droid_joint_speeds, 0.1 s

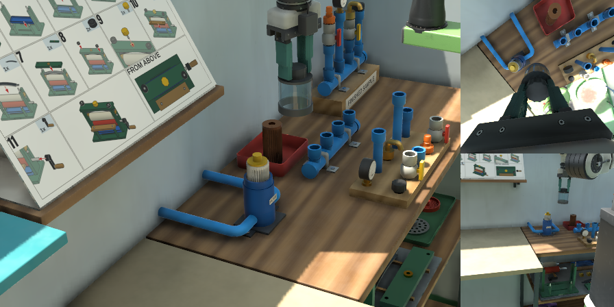R joints 60 97 -86 118 98 -90 -108, 805 -74 308, 0 0 -100, -23 -97 0, 41. Torso joints 460. Base. Camera 85 1080 849, 54 -70 -47, -81 -58 -5

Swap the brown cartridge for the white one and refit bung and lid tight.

[-0.55, -0.10, -0.05, -0.26, -0.11, -0.04, -0.30, 0.67, 0.000, 0.000, 0.000, 0.00]
